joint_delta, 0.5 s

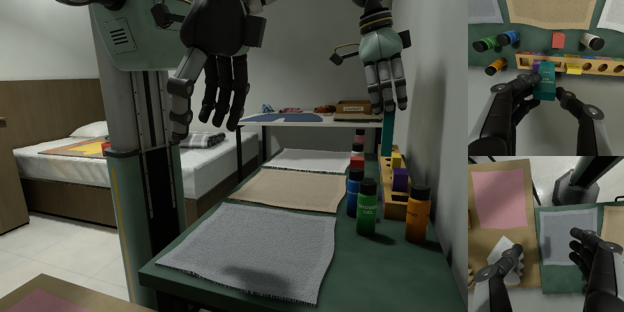R joints 122 42 -127 116 -76 26 51, 420 -265 1071, -25 -7 -97, -26 97 0, 78, tips 0 -49 145, 23 47 147, 0 47 147, -23 47 147. L joints 111 29 -115 107 -69 1 90, 557 139 1055, 21 2 -98, -23 97 -3, 31, tips 0 23 145, 23 -16 146, 0 -26 147, -23 -16 146. Torso joints 826. Base. Camera 696 -539 1121, -61 75 -25, 78 62 -5

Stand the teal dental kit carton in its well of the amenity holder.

R500500500500500500500501t500499500i500500500m500500500r500500500 L453544475470545455433485t500496499i500499500m500508498r500499500 B500500500
